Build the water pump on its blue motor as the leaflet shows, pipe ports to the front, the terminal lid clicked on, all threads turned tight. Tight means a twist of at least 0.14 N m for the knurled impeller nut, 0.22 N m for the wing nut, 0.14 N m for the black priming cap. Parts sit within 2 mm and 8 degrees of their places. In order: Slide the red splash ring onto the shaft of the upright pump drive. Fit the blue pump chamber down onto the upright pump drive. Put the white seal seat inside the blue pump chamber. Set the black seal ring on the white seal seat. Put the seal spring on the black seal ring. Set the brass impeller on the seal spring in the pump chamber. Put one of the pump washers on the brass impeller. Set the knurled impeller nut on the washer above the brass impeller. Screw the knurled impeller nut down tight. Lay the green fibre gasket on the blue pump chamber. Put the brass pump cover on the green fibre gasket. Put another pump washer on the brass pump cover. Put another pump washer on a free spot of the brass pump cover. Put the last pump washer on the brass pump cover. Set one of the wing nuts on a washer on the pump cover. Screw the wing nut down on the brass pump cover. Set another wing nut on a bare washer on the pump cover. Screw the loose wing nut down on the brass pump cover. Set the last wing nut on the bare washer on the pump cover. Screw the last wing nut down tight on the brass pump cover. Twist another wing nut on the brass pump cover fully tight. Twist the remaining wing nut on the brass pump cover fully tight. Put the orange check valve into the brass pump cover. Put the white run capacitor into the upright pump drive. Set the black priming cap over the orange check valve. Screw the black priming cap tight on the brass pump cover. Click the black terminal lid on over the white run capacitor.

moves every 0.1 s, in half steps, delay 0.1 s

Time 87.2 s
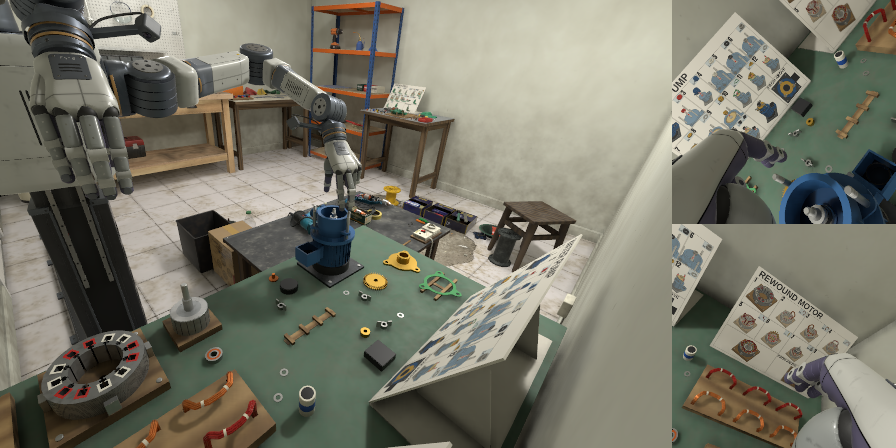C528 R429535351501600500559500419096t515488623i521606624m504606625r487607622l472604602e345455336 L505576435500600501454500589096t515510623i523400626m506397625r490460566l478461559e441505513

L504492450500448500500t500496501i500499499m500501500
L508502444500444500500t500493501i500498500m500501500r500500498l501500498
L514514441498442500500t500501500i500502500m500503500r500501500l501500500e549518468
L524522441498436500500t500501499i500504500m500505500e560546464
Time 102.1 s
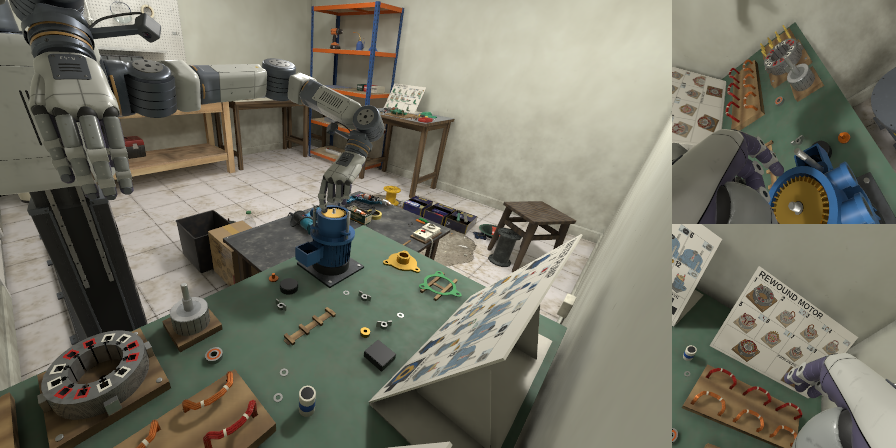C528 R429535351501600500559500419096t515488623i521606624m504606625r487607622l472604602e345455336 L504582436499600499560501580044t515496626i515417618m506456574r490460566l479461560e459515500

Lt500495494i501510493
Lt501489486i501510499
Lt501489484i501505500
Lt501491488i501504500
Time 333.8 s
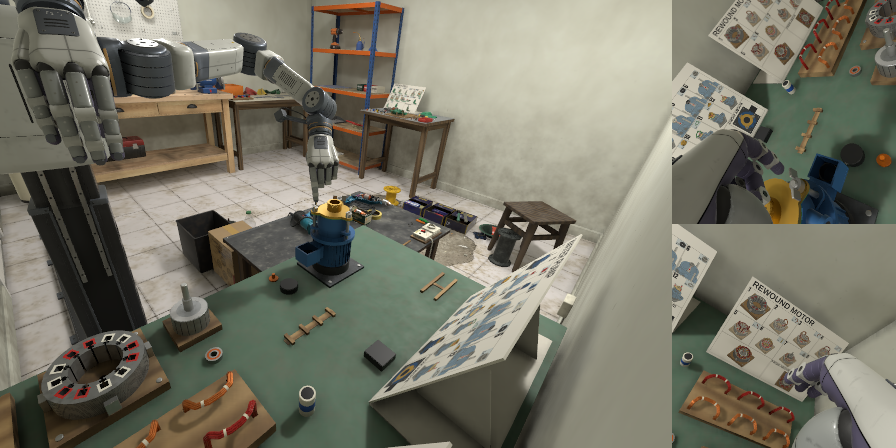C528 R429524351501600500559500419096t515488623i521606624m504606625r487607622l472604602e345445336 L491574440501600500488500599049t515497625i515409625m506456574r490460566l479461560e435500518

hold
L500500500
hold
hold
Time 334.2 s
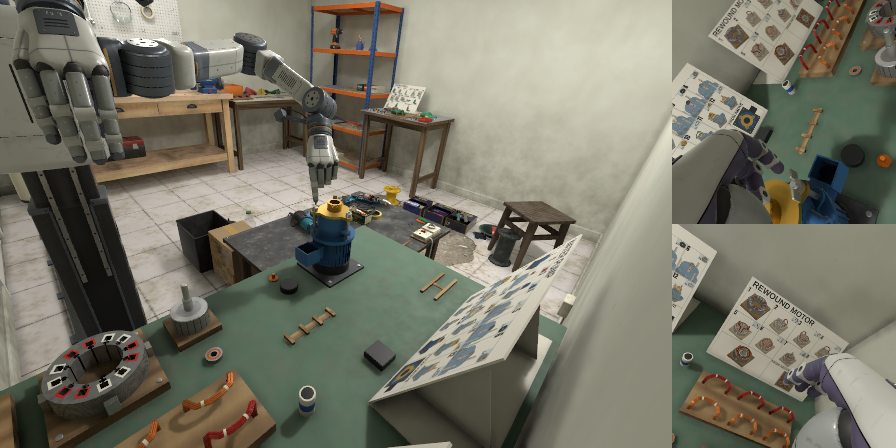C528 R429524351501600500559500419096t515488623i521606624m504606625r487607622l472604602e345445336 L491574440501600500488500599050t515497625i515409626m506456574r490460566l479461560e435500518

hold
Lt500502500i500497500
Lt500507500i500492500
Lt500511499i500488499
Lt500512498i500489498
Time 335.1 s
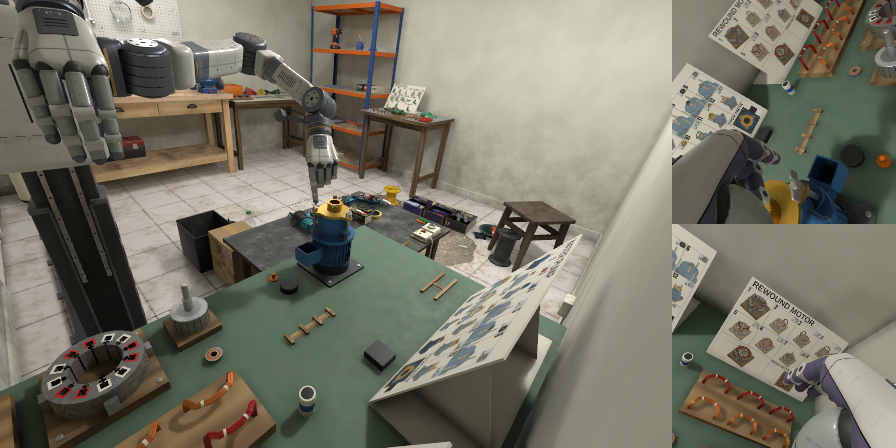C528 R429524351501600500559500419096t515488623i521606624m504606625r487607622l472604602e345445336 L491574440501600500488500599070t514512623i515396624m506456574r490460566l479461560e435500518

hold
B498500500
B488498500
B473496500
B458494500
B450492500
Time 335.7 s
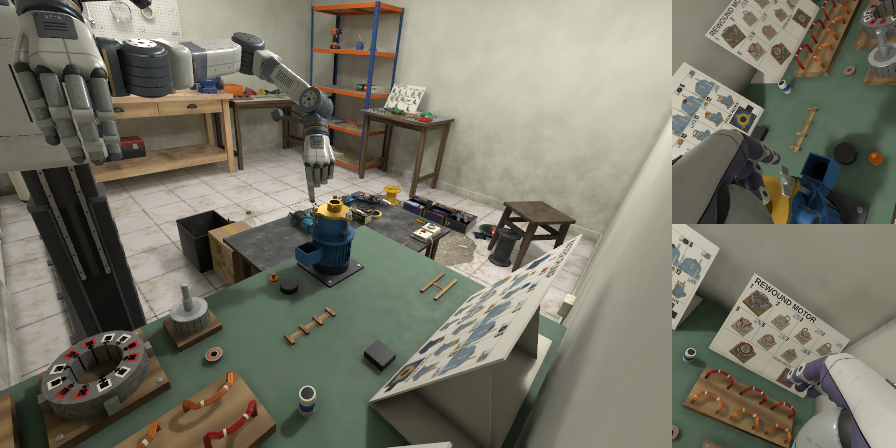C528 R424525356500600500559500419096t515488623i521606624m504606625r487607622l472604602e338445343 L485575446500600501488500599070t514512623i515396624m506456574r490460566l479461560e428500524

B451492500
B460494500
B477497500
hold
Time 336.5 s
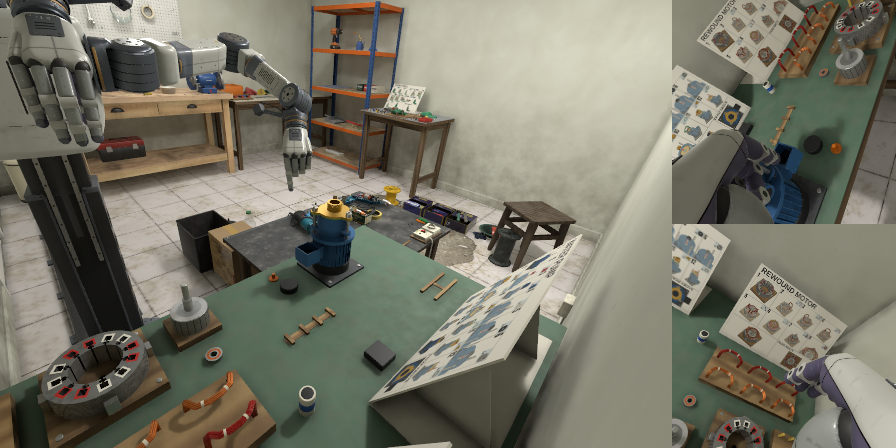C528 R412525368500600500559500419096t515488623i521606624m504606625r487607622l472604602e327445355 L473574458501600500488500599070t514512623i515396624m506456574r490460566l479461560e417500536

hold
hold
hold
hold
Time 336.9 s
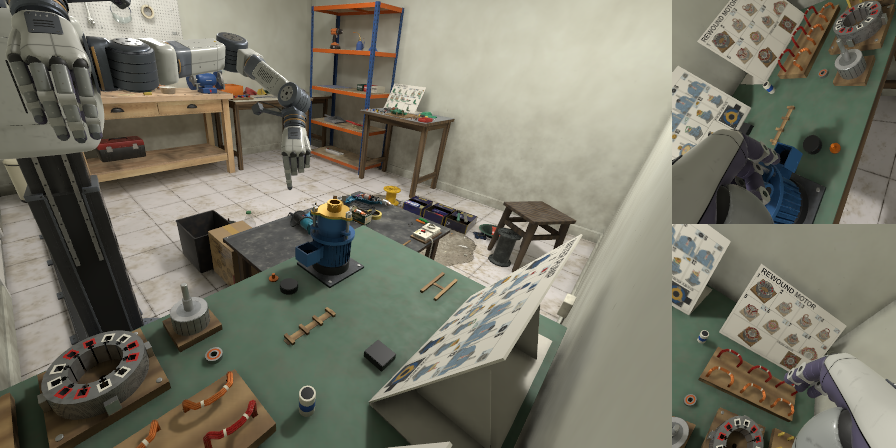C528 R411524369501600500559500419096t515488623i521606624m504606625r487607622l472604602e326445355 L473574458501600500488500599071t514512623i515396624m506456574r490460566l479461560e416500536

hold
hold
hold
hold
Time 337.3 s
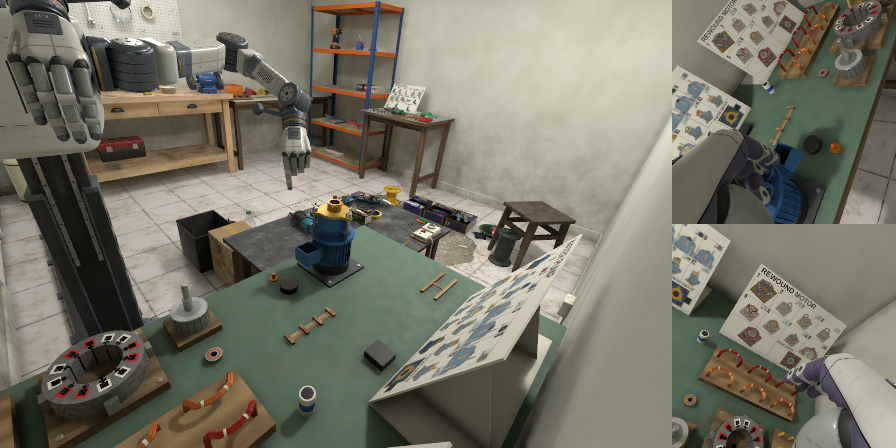C528 R411524369501600500559500419096t515488623i521606624m504606625r487607622l472604602e326445355 L472574459501600500488500599071t514512623i515396624m506456574r490460566l479461560e416500536

hold
hold
hold
hold
hold
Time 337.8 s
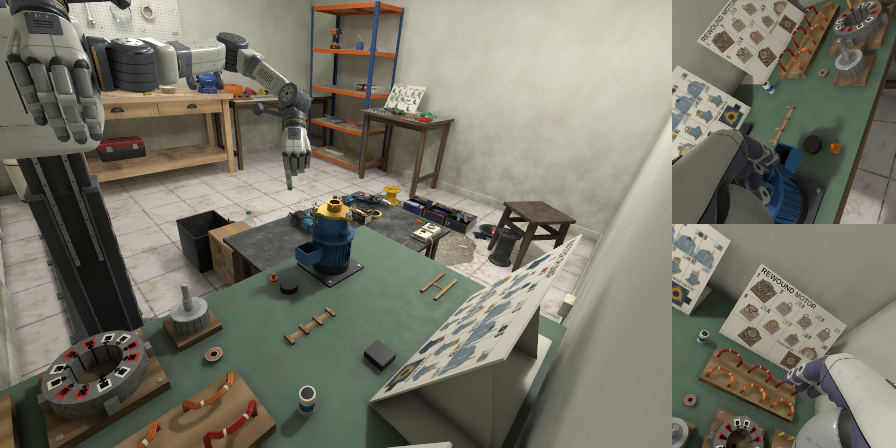C528 R411524369501600500559500419096t515488623i521606624m504606625r487607622l472604602e326445355 L472574458501600500488500599071t514512623i515396624m506456574r490460566l479461560e416500536

hold
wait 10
L495492486t500492502i500504501
L489488470500498498500t500482502i500512501
L484500445500496496500i500512500
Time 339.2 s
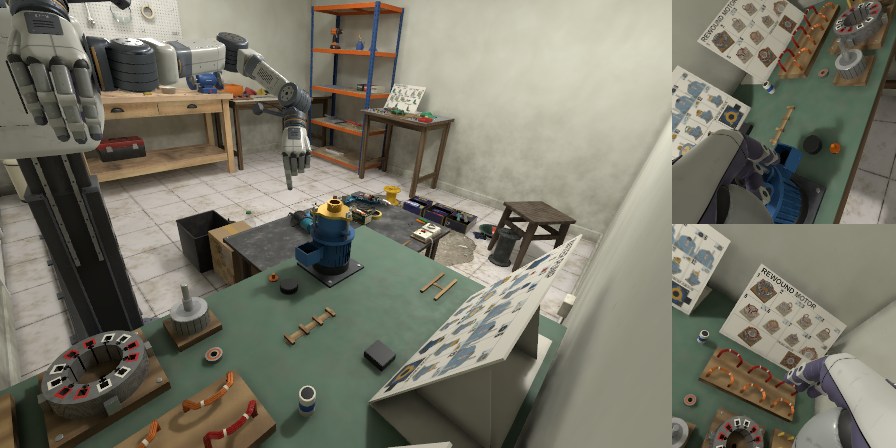C528 R411524369501600500559500419096t515488623i521606624m504606625r487607622l472604602e326445355 L472573457501600500488500599065t515508624i515400625m506456574r490460566l479461560e417499536

L483520427500496494500t500488500i500508499
L482542413502496494500t500490499i500509499
L482556409502494494500t500488500i500513500
L482570409500494494500t500488500i500513500
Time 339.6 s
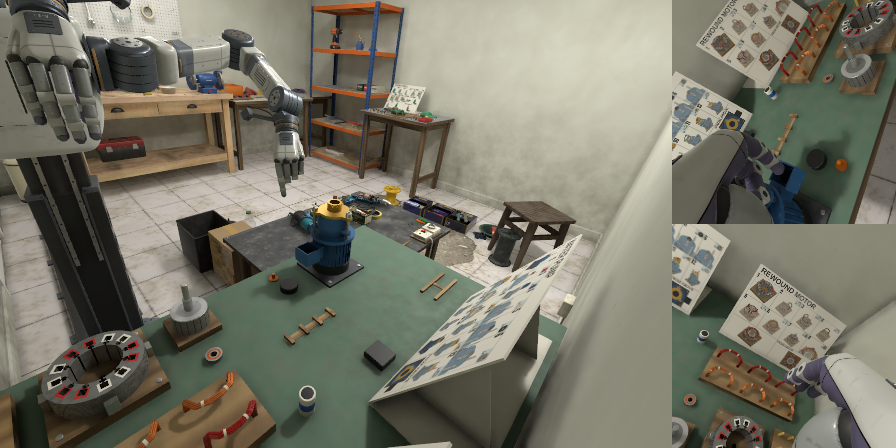C528 R411524369501600500559500419096t515488623i521606624m504606625r487607622l472604602e326445355 L469578443505600501485499599040t515490624i515414625m506456574r490460566l479461560e428498529

L482578415500494494500t500489500i500513500
L485588423500494494500t500491500i500512500
L489592433500494494500t500492500i500510500
L496598446500494492500t501498500i500505500
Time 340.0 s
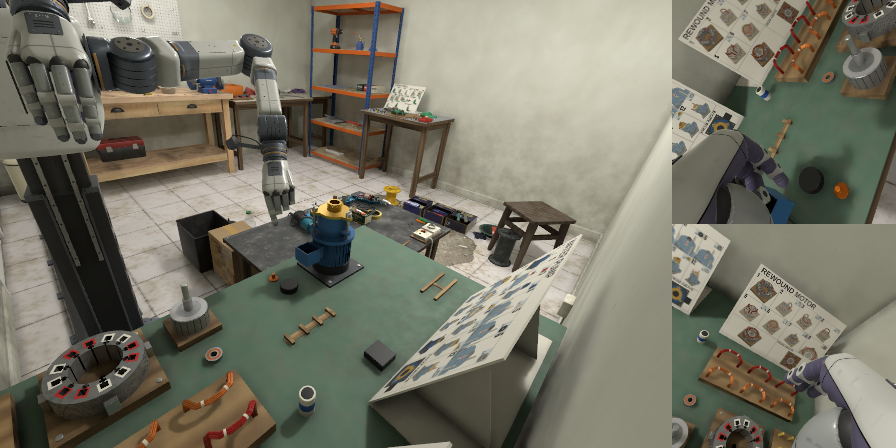C528 R411524369501600500559500419096t515488623i521606624m504606625r487607622l472604602e326445355 L466594427508600502481499598019t514477624i515430625m506456574r490460566l479461560e443505516

L500600458500496492500t501497500i500503500
L503592474500496494500t501497499i501504499
L505582486500496496500t501486496i502514496m500500498r500500498l500499498
L508564494500496496500t500496499i500504499m499500500r499500500l500499500
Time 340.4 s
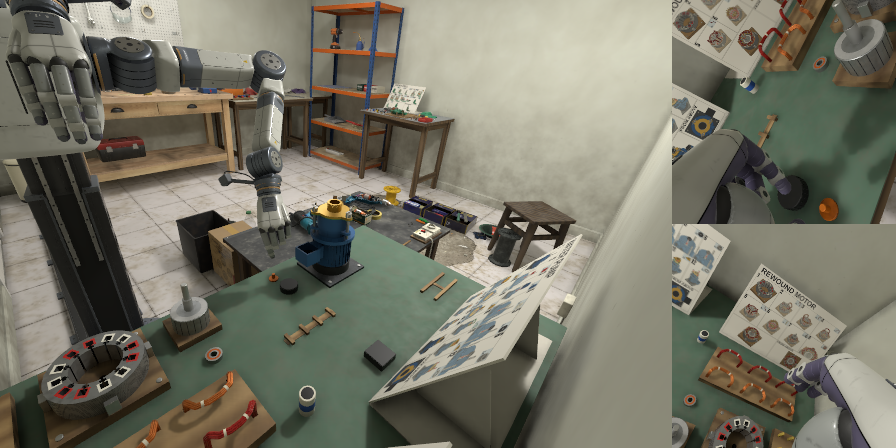C528 R411524369501600500559500419096t515488623i521606624m504606625r487607622l472604602e326445355 L465613419511599503478500598012t515473624i516436625m507456574r490460566l479461560e451515505

L506546500t501489497i501510497m500500498r500500498l500500498
L504524500t499506502i498492502m500500502r500500501l500501501
Li499492502
Lm500500502
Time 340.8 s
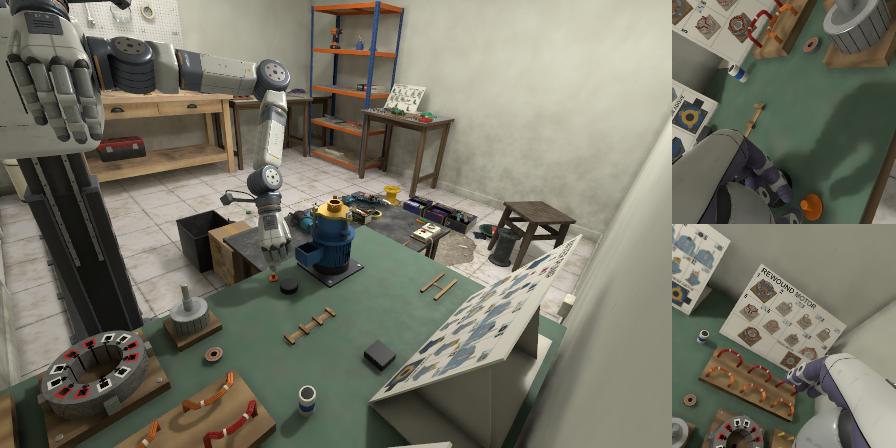C528 R411524369501600500559500419096t515488623i521606624m504606625r487607622l472604602e326445355 L466621418513599503477500597003t516466623i516441624m506456573r490460565l479461559e453518502

hold
hold
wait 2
L504502502
hold
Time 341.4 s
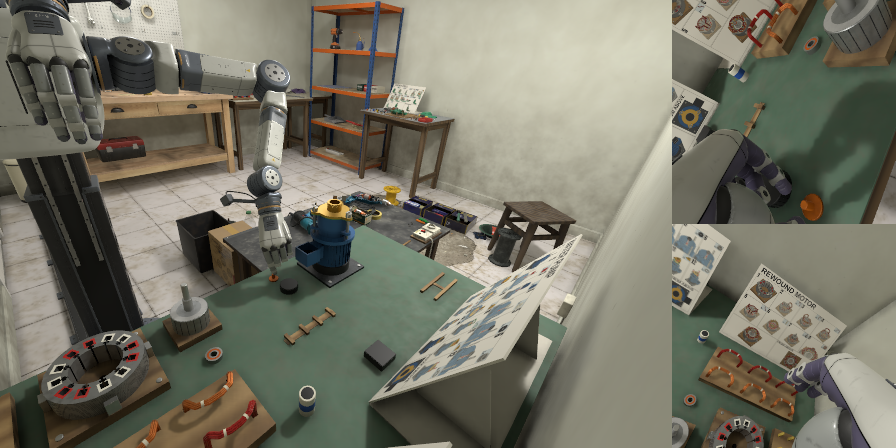C528 R411524369501600500559500419096t515488623i521606624m504606625r487607622l472604602e326445355 L467621419513599503477500597012t515472624i515435625m506456575r490460566l479461559e453518502

hold
hold
L494516498
L488530496
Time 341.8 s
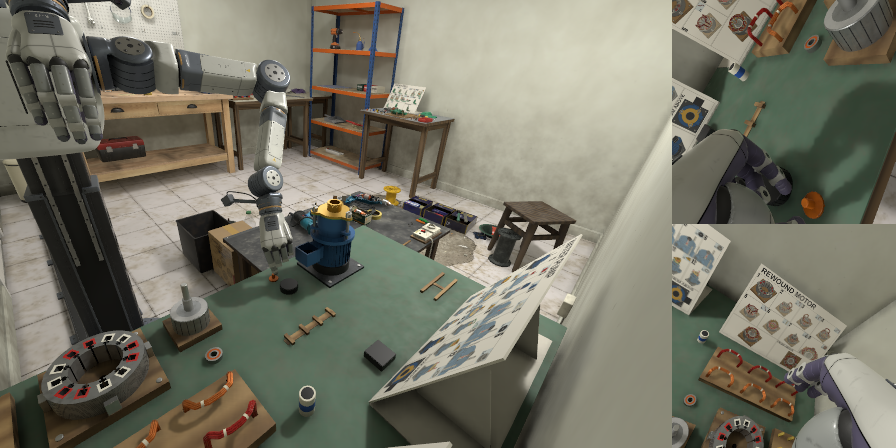C528 R411524369501600500559500419096t515488623i521606624m504606625r487607622l472604602e326445355 L467622419513599503477500597012t515472624i515435625m506456575r490460566l479461559e453518502

L490532496
L498520498
L502508500
hold
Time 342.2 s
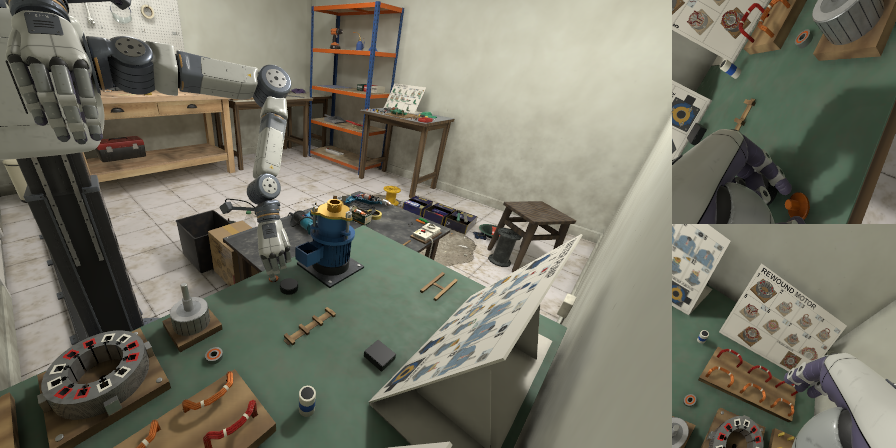C528 R411524369501600500559500419096t515488623i521606624m504606625r487607622l472604602e326445355 L466626418513599503477500597012t515472624i515435625m506456575r490460566l479461559e454521500

hold
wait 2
Lt500495500i500504500
hold
Li500504500
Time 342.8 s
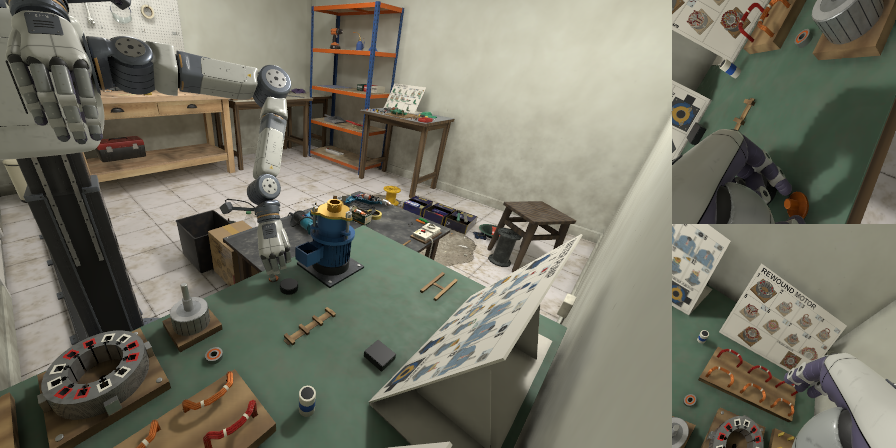C528 R411524369501600500559500419096t515488623i521606624m504606625r487607622l472604602e326445355 L466626418513599503477500597007t515469624i515437625m506456575r490460566l479461559e454521500

Lt500496500i500504500
Li500504500
Lt500497500i500504500
Lt500496500i500504500
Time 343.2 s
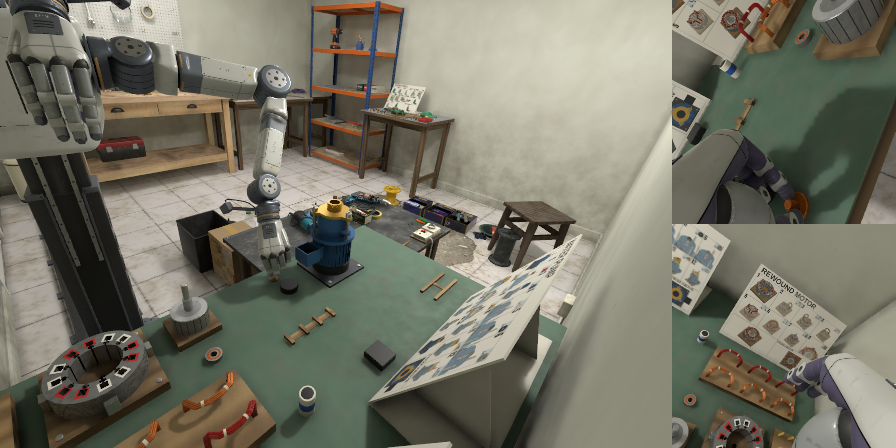C528 R411524369501600500559500419096t515488623i521606624m504606625r487607622l472604602e326445355 L466626418513599503477500597001t515465624i516442625m506456575r490460566l479461559e454521500

Lt500496500i500505500
Lt500499500i500501500
Lt501496498i501505498m500500498r500500499l500499499
Lm500500497r500500497l501499498
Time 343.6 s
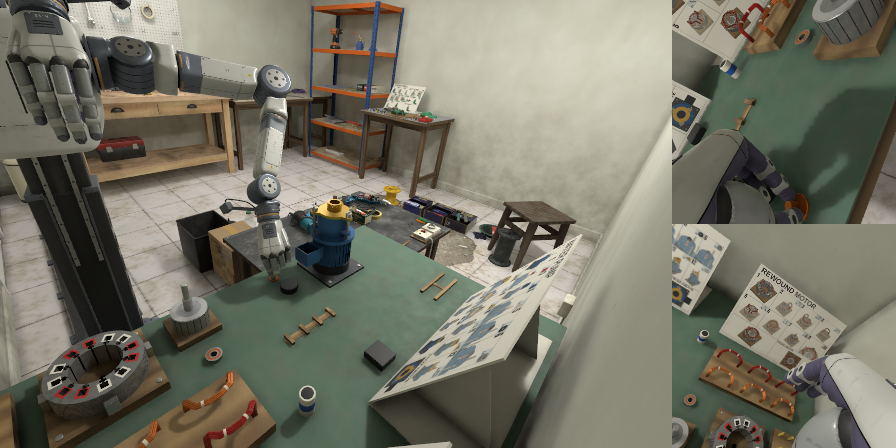C528 R411524369501600500559500419096t515488623i521606624m504606625r487607622l472604602e326445355 L466626418513599503477500597000t515464624i516443626m506456574r490460566l478461559e454521500

Lt501493498i501507498m500500497l501500497
Li501506499m500500497r500500497l501500497
Lt500494499m500500497r500500497
Lm500500497l500499498
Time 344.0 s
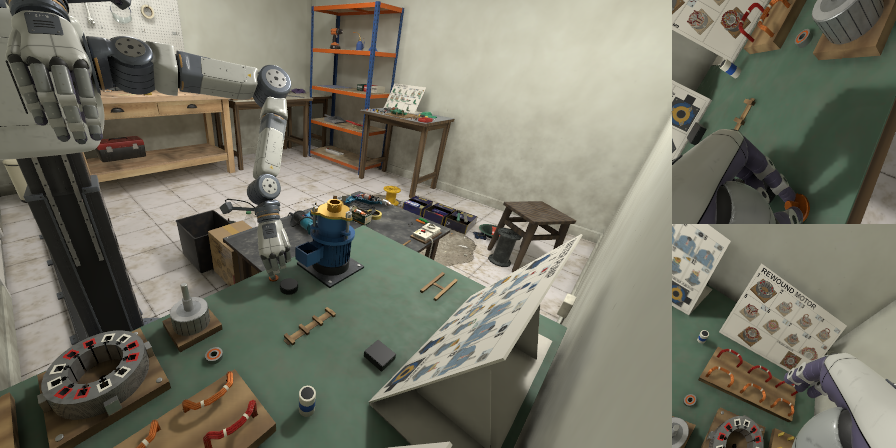C528 R411524369501600500559500419096t515488623i521606624m504606625r487607622l472604602e326445355 L466626418513599503477500597000t515464624i516444626m506456570r490460562l479461556e454521500

L500498500
L500480500m500500498r500499499l500499499
L502458498500498500500
L508432494500496498500
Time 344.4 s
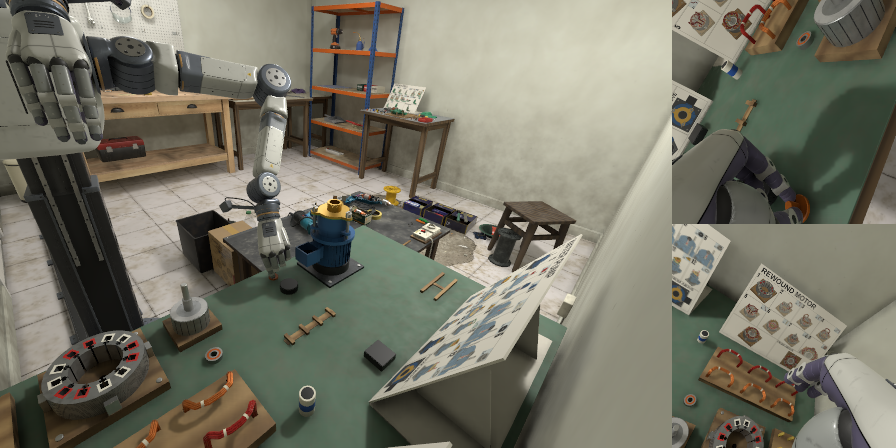C528 R411524369501600500559500419096t515488623i521606624m504606625r487607622l472604602e326445355 L466621418513599503476500597000t515464624i516444626m506456567r490459560l479459554e453519501

L516414491500494498500
L531400483500492500500
L543396478500492502500
L557396476500492502500
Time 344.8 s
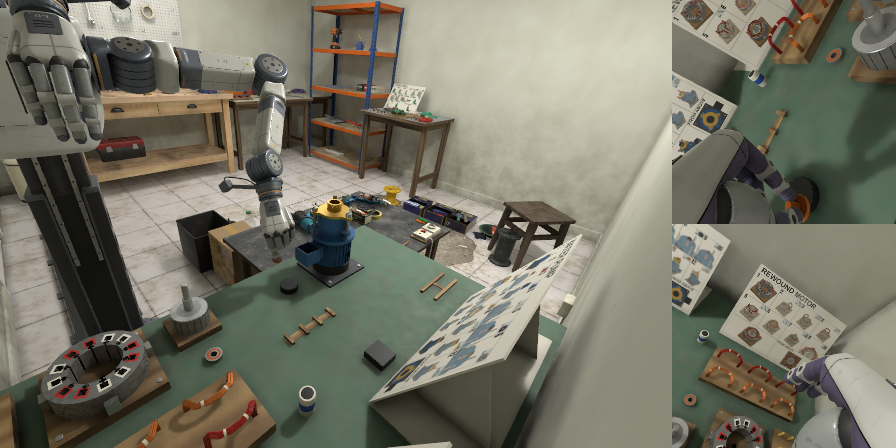C528 R411524369501600500559500419096t515488623i521606624m504606625r487607622l472604602e326445355 L471604415513599504472500596000t515463624i516444626m506456567r490459560l479459554e450513507

L565402481500492500500
L575408489500492500500
L578412499500492500500
L583416517500492500500
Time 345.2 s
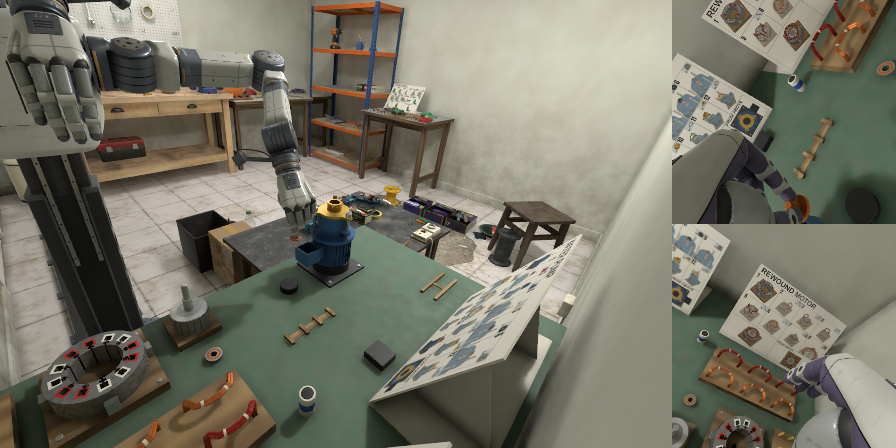C528 R411524369501600500559500419096t515488623i521606624m504606625r487607622l472604602e326445355 L485586413513599504467500594000t515463624i516444626m506456567r490459560l479459554e449510508

L581424535500492500500
Re500500500 L576438557500492500500e481494525
L567448573500492500500
L551468580500492500500
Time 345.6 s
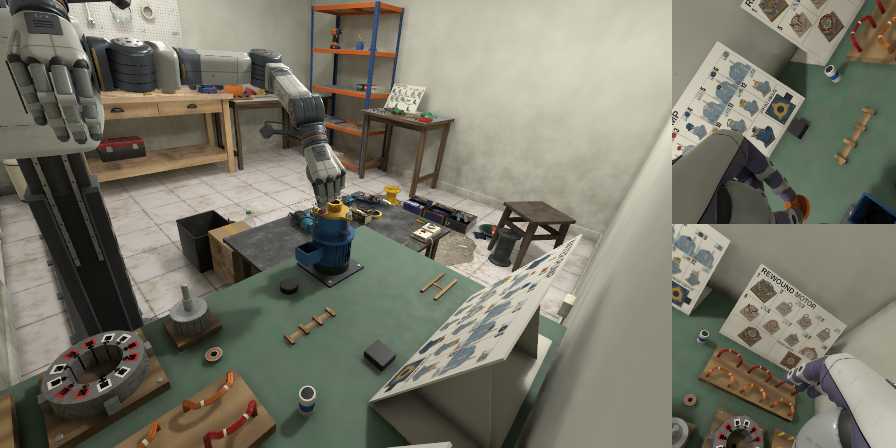C528 R411524369501600500559500419096t515488623i521606624m504606625r487607622l472604602e326445355 L500572423513599505462500592000t515463624i516444626m506456567r490459560l479459554e446509513

L533486577500494500500
L518508555500496500500
L509520532
L503520514
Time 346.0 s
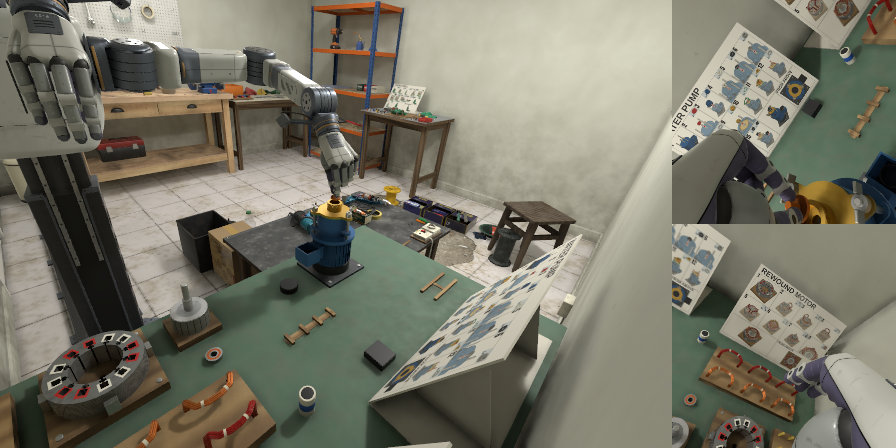C528 R411524369501600500559500419096t515488623i521606624m504606625r487607622l472604602e326445355 L504572434512599505459501591000t515463624i516444626m506456567r490459560l479459554e442507518

hold
hold
Lt502494499
hold
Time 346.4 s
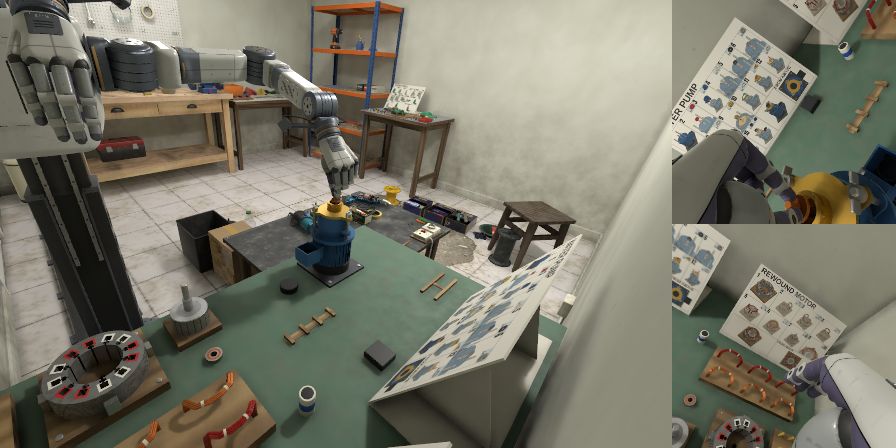C528 R411524369501600500559500419096t515488623i521606624m504606625r487607622l472604602e326445355 L505574435512599505459500591000t515463625i516444626m506456567r490459560l479459554e441507518

hold
hold
L498500498
hold
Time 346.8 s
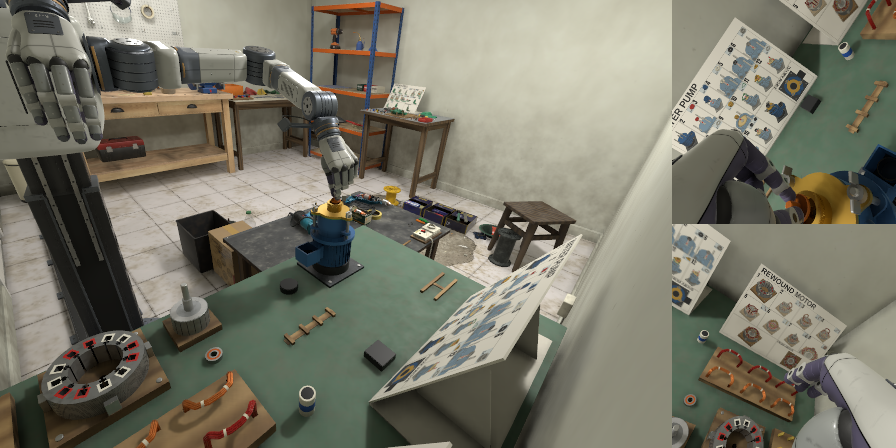C528 R411524369501600500559500419096t515488623i521606624m504606625r487607622l472604602e326445355 L505574435512599505459500591000t516463625i516444626m506456567r490459560l479459554e441507518

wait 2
L500500502
L498500506
hold
L498504502
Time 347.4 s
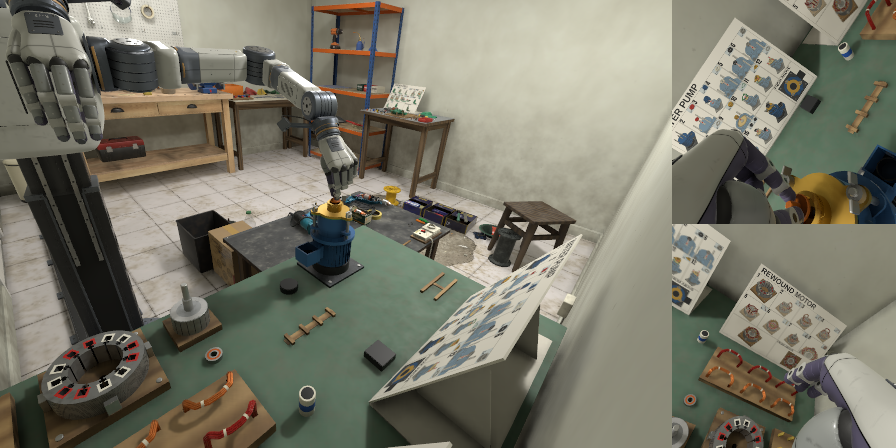C528 R411524369501600500559500419096t515488623i521606624m504606625r487607622l472604602e326445355 L504573435512599505459500591000t516463625i516444626m506456567r490459560l479459554e441507519

L500508500
L500512500
L500510500
L500510500
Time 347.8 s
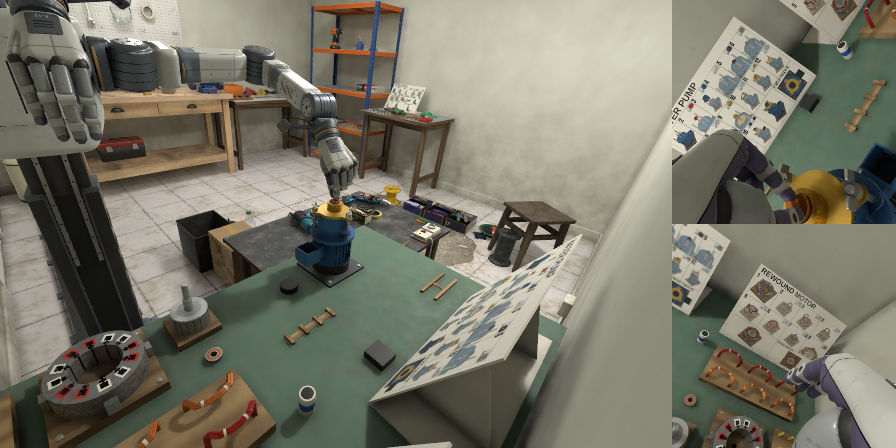C528 R411524369501600500559500419096t515488623i521606624m504606625r487607622l472604602e326445355 L504575436512599505459500591000t516463625i516444626m506456567r490459560l479459554e441507518

hold
hold
Lt500494498i501506498
Lt499497499i500503499
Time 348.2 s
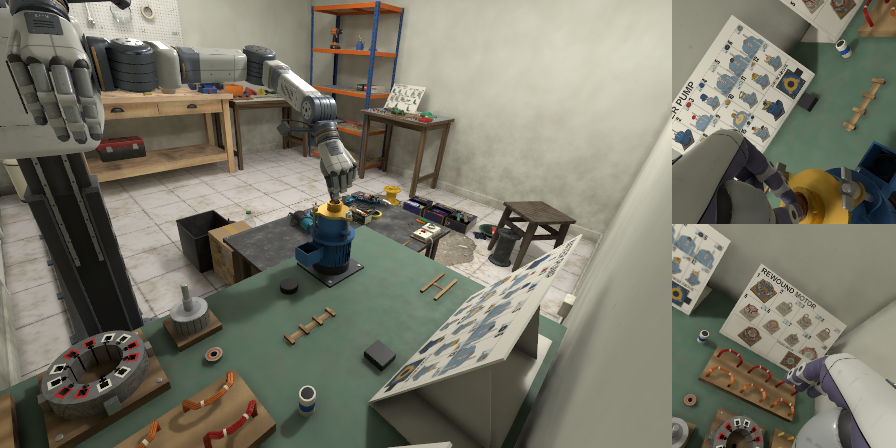C528 R411524369501600500559500419096t515488623i521606624m504606625r487607622l472604602e326445355 L504576436512599505459500591000t516460624i517447625m506456567r490459560l479459554e441507518

hold
Lt499499499i500501499m500500501l500500501
Lt499503500i499497500m500500502r500500502l500501502
Lt499508500i499492500r500502503l500501504
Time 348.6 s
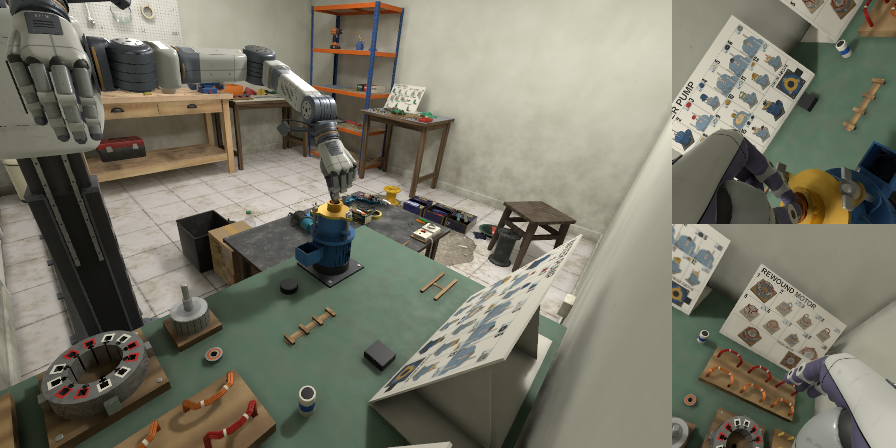C528 R411524369501600500559500419096t515488623i521606624m504606625r487607622l472604602e326445355 L504576436512599505459500591000t516460624i517447625m506456568r490459560l479459555e441507518

Lt500509501i499490501m500500502r500502504l500501504
Lm500500502l500501503
Lt500503500m500500502r500500502
Lm500500502
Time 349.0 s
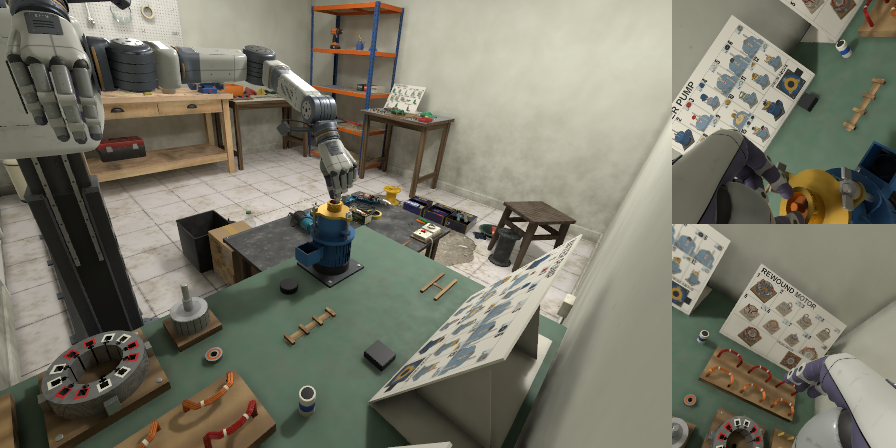C528 R411524369501600500559500419096t515488623i521606624m504606625r487607622l472604602e326445355 L504576436512599505459500591007t515469624i516438626m507456571r490461564l478461559e441507518

Lm500500502r500499501
Lm500500502
hold
Lm500500502
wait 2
L498482496t500512501i499489500
L499466488500498500500
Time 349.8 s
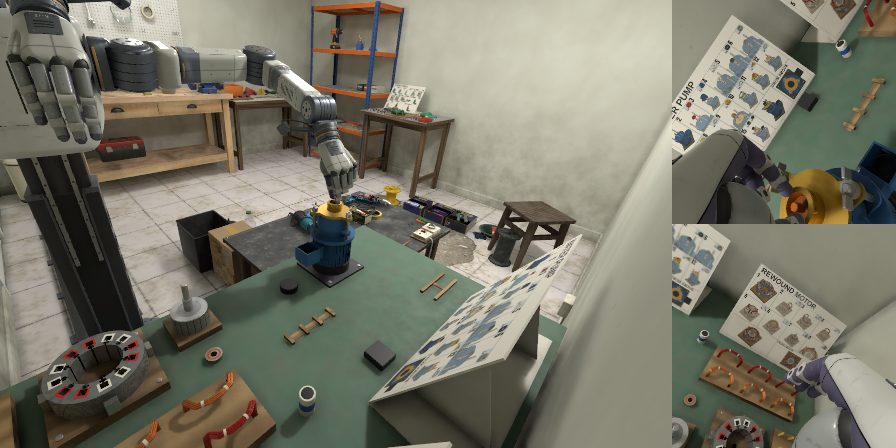C528 R411524369501600500559500419096t515488623i521606624m504606625r487607622l472604602e326445355 L504575435512599505459500591010t515471624i515435626m507456575r491460565l478461559e441507518

L494466460502498498500t500510500
L487480429502498496500
L484498403502496496500
L483508391502496496500
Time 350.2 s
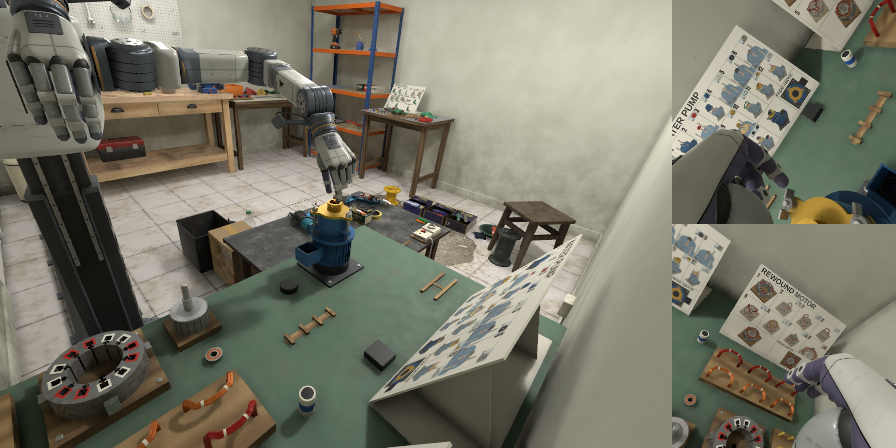C528 R411524369501600500559500419096t515488623i521606624m504606625r487607622l472604602e326445355 L502570424514599506457500590024t515480624i515426626m507456575r491460565l478461559e446509513

L483514387502496494500
L483516387502496494500
L483518387502496494500
L483520387502496494500e544520406
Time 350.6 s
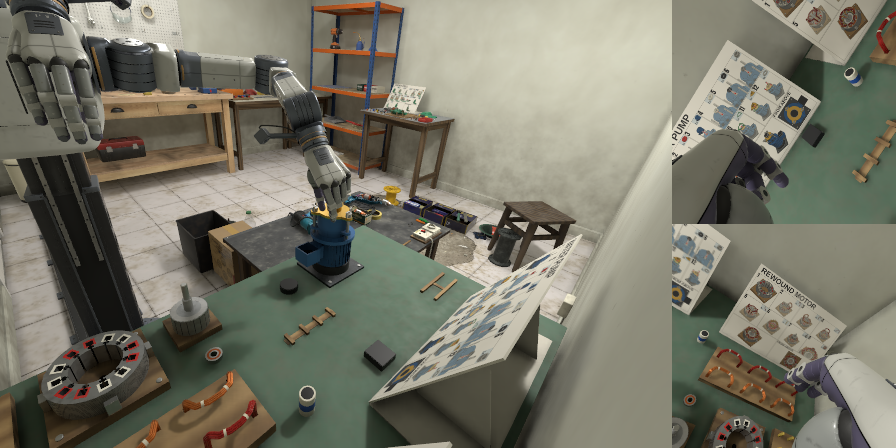C528 R411524369501600500559500419096t515488623i521606624m504606625r487607622l472604602e326445355 L499574402517598508454500589025t515481624i515426626m507456575r491460565l478461559e456513497

L483524387504496494500
L485526387504496494500
L483532387502496494500
L483534389502496494500
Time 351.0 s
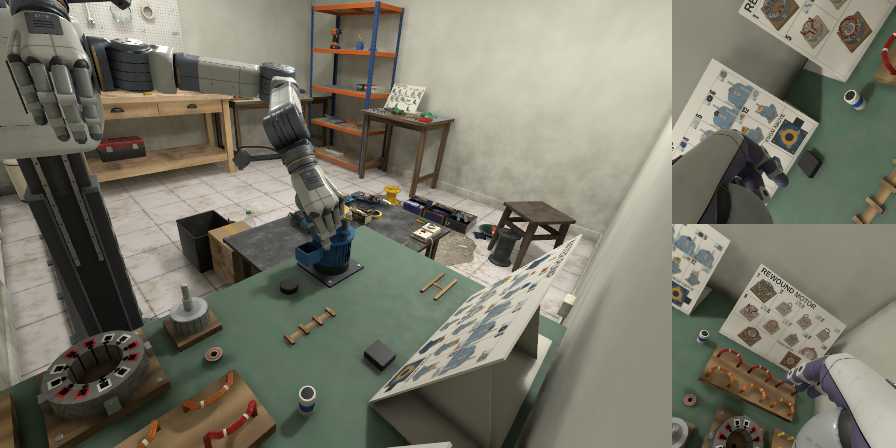C528 R411524369501600500559500419096t515488623i521606624m504606625r487607622l472604602e326445355 L496579380520597511452500588025t515481624i515426626m507456575r491460565l478461559e462518477

L485536391502494494500r500500501
L487538391502496494500
L488544393502496494500e495524386
L488548393502496494500
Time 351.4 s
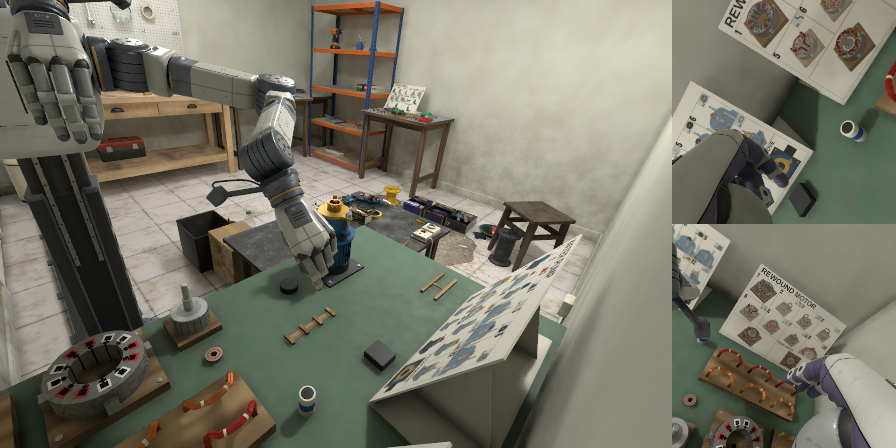C528 R411524369501600500559500419096t515488623i521606624m504606625r487607622l472604602e326445355 L493586359523596514449499586025t515481624i515426626m507456575r491460566l478461559e463524455

L492552396502496492500
L494560404502496494500
L498568414502496494500
L503574426502496494500
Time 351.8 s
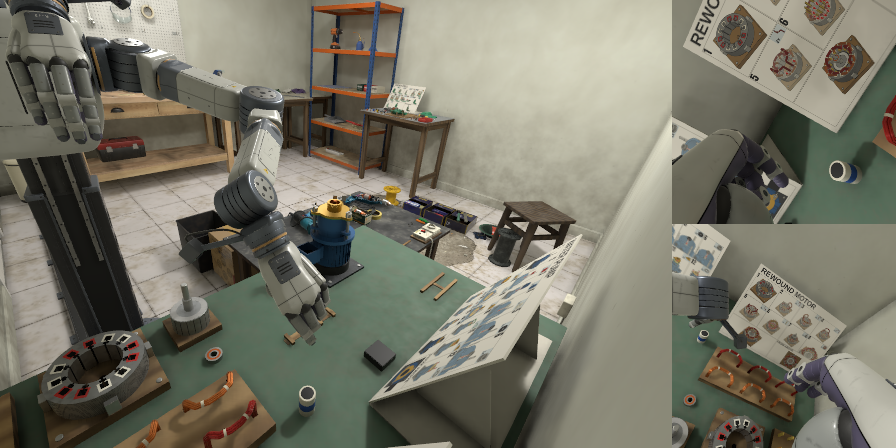C528 R411524369501600500559500419096t515488623i521606624m504606625r487607622l472604602e326445355 L492598339525595517446499584025t515481624i515426626m507456575r491460566l478461559e457530432

L508574448502498494500
L511570468502498494500
L514558491
L512546501500498498500
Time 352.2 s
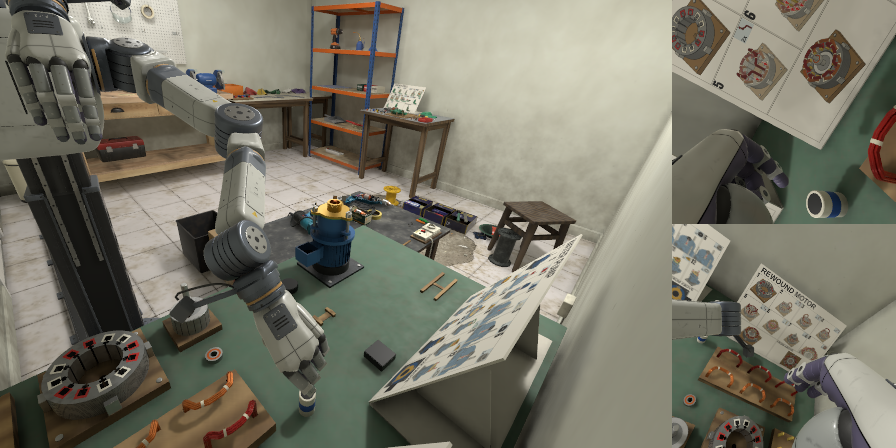C528 R411524369501600500559500419096t515488623i521606624m504606625r487607622l472604602e326445355 L493611332528594519445499584025t515481624i515426626m507456575r491460566l478461559e449538420

L510524504
hold
hold
hold
hold
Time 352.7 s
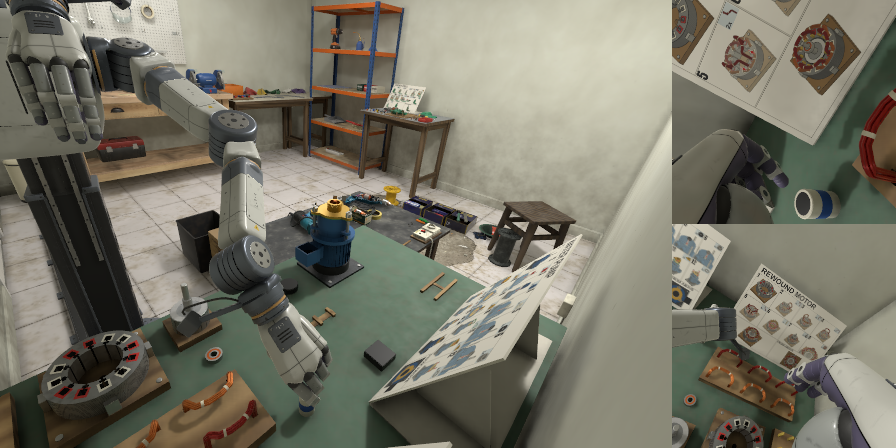C528 R411524369501600500559500419096t515488623i521606624m504606625r487607622l472604602e326445355 L495614332528594519445500583025t515481624i515426626m507456575r491460566l478461559e448539419

hold
L502500502
hold
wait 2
L498520496
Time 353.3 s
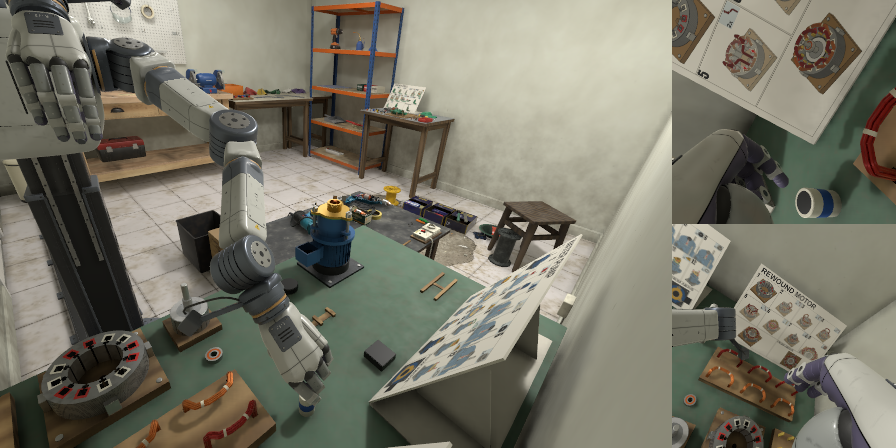C528 R411524369501600500559500419096t515488623i521606624m504606625r487607622l472604602e326445355 L495614333528594519445500583025t515481624i515426626m507456575r491460566l478461559e448539419

L498536494e481512479
L498536496
L502518498
L502508502
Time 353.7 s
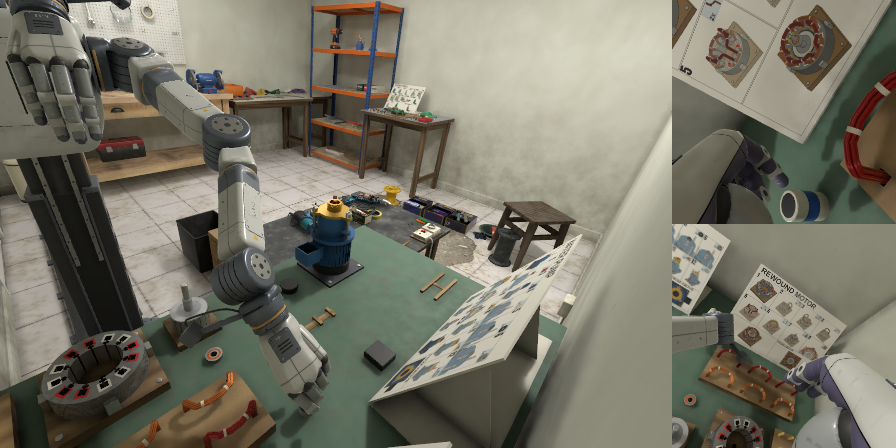C528 R411524369501600500559500419096t515488623i521606624m504606625r487607622l472604602e326445355 L495620332528594519444500583025t515481624i515426626m507456575r491460566l478461559e445541416

hold
hold
hold
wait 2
Lt500495500i500506500
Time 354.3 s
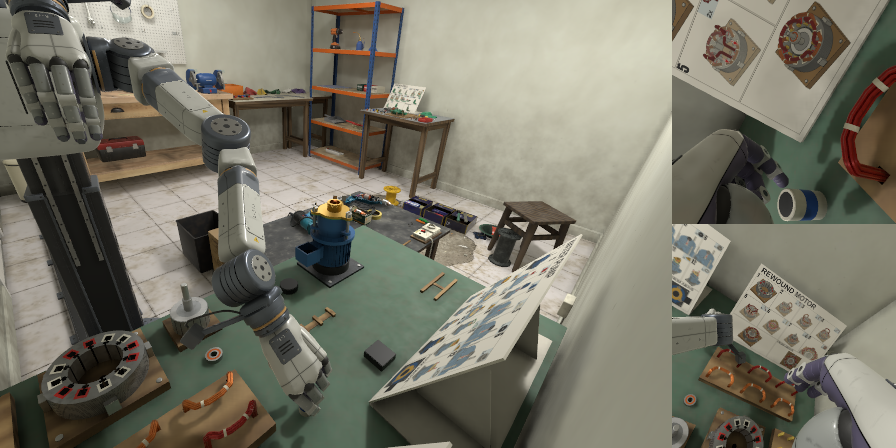C528 R411524369501600500559500419096t515488623i521606624m504606625r487607622l472604602e326445355 L495620332528594519445500583025t515481624i515426626m507456575r491460566l478461559e445542416

hold
Lt500495500i500507500
Lt500496500i500507500
Lt500496500i501507500
